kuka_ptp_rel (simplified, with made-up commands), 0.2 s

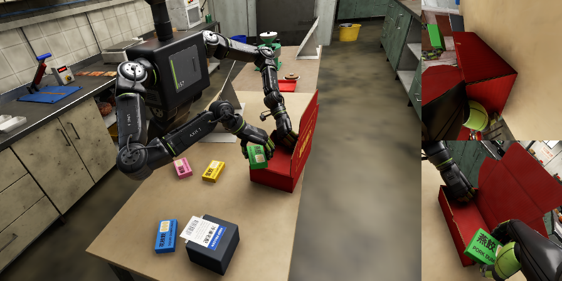R joints 50 41 -60 118 47 -71 29, 446 -86 911, 1 0 -100, 79 61 0, 53, tips 15 12 124, 21 80 125, 4 80 125, -13 80 122, -27 80 109. L joints 53 53 -89 107 13 -27 -11, 505 166 807, 73 17 -66, -11 98 13, 7, tips 15 -35 124, 21 -57 125, 4 -58 124, -12 -54 122, -28 -56 109. Torso joints 438. Base. Camera 782 -686 1455, -55 62 -56, 80 59 -14

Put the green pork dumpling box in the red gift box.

R: PTP_REL {A1 1.22, A2 -5.57, A3 -1.11, A4 -2.58, A5 -5.86, A6 -4.98, A7 8.97}
R: GRIP(38.0)
L: PTP_REL {A1 0.04, A2 0.02, A3 -0.01, A4 0.05, A5 0.05, A6 -0.03, A7 -0.02}
L: GRIP(0.0)
L: SET_thumb({thumb_x 0.0, thumb_y 1.0, thumb_z 0.1})
